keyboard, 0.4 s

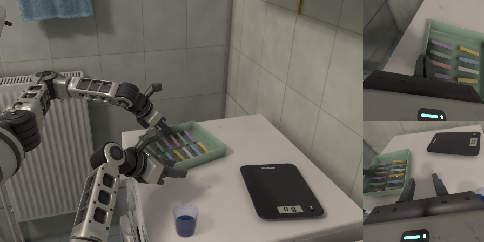R -12 541 746, 72 48 50, 57 0 -82, 45. L -48 590 1039, 55 77 33, 51 1 -86, 3. Camera 625, 0 47 88, 100 0 0

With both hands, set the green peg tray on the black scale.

L> d2 f1 s14 q1 x3
